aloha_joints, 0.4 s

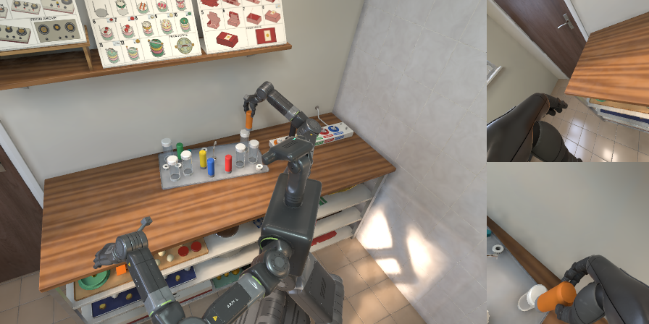R joints 105 94 -78 81 69 -81 25, 366 -695 1118, 0 0 -100, 75 -66 0, 31, tips 15 22 124, 24 69 126, 6 69 125, -10 42 56, -22 42 51. L joints 119 66 -103 103 81 -70 38, 510 339 1109, 0 0 -100, -100 0 0, 96, tips 15 12 123, 21 -106 124, 4 -106 125, -13 -107 122, -28 -104 102. Torso joints 305. Base. Camera -9 707 2064, 20 -71 -68, -95 -31 4
[2.081, 1.156, -1.796, 1.792, 1.415, -1.220, 0.672, 1.00, 0.015, 0.012, 0.123, 0.021, -0.106, 0.124, 0.004, -0.106, 0.125, -0.013, -0.107, 0.122, -0.028, -0.104, 0.102, 1.840, 1.640, -1.363, 1.417, 1.203, -1.421, 0.431, 0.33, 0.015, 0.022, 0.124, 0.024, 0.069, 0.126, 0.006, 0.069, 0.125, -0.010, 0.042, 0.056, -0.022, 0.042, 0.051, 0.305, 0.000, 0.000, 0.000]

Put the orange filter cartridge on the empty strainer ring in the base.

[2.064, 1.158, -1.778, 1.793, 1.408, -1.224, 0.672, 1.00, 0.015, 0.012, 0.123, 0.021, -0.106, 0.124, 0.004, -0.106, 0.125, -0.013, -0.107, 0.122, -0.028, -0.104, 0.102, 1.931, 1.874, -1.451, 1.371, 1.276, -1.339, 0.159, 0.17, 0.018, 0.044, 0.118, 0.022, 0.057, 0.122, 0.006, 0.061, 0.122, -0.010, 0.042, 0.056, -0.021, 0.041, 0.051, 0.306, 0.000, 0.000, 0.000]
